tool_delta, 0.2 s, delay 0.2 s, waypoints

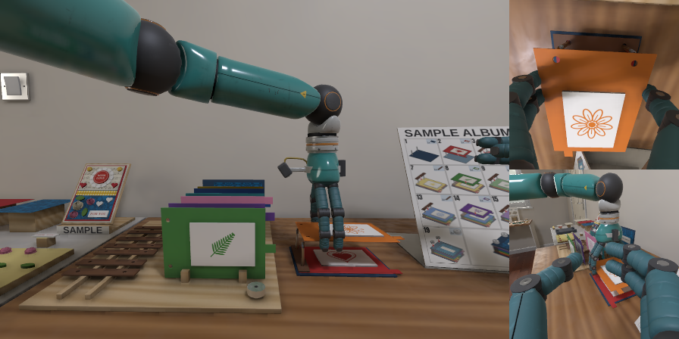R 324 1 333, -92 0 40, 40 0 92, 26, tips 0 -22 145, 12 21 146, -12 21 147. L 129 151 469, 2 100 0, 3 0 100, 109, tips 0 64 147, 12 -62 148, -12 -62 148. Base. Head 36 4. Camera 213, 0 8 100, 100 0 0

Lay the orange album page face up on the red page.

R500499501500501500501t500500500i500500500m500500500 L508501513500499500485t500469501i500523502m500523502 B500500500
